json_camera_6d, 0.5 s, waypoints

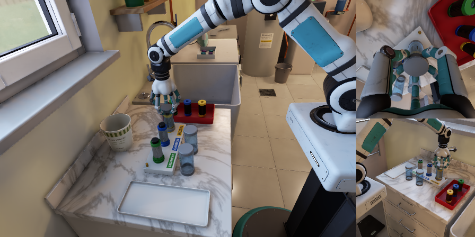R -52 -47 911, 8 80 59, 97 7 -22, 55, tips 0 -34 147, 34 -10 147, 21 30 147, -21 28 146, -32 -11 146. Base. Camera 650, -8 -81 -59
{"arm": {"position": [-0.052, -0.047, 0.911], "rotation": [0.219, -0.591, 0.777, 0.972, 0.067, -0.223], "gripper": 0.055, "thumb": [0.000, -0.034, 0.147], "index": [0.034, -0.010, 0.147], "middle": [0.021, 0.030, 0.147], "ring": [-0.021, 0.028, 0.146], "little": [-0.032, -0.011, 0.146]}, "base": [0.000, 0.000, 0.000]}

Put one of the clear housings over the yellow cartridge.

{"arm": {"position": [-0.050, -0.045, 0.913], "rotation": [-0.223, -0.559, 0.799, 0.972, -0.194, 0.136], "gripper": 0.068, "thumb": [0.000, -0.042, 0.146], "index": [0.040, -0.012, 0.147], "middle": [0.025, 0.034, 0.147], "ring": [-0.025, 0.034, 0.146], "little": [-0.039, -0.012, 0.146]}, "base": [0.000, 0.000, 0.000]}
